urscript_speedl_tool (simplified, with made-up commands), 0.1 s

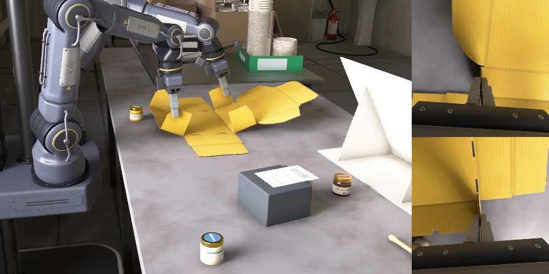R -79 455 1437, 9 100 2, 24 0 -97, 3. L 79 466 1713, 30 95 9, 24 1 -97, 2. Base. Camera 532, 1 35 94, 100 -2 0

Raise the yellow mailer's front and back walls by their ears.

right: speedl(in_tool([0.093, 0.001, -0.013, -0.02, -0.91, 0.02]), a=5)
right: rq_move(254)
left: speedl(in_tool([-0.060, -0.003, -0.071, 0.00, 1.14, -0.02]), a=5)
left: rq_move(255)
set_base([0.000, 0.000, 0.00])
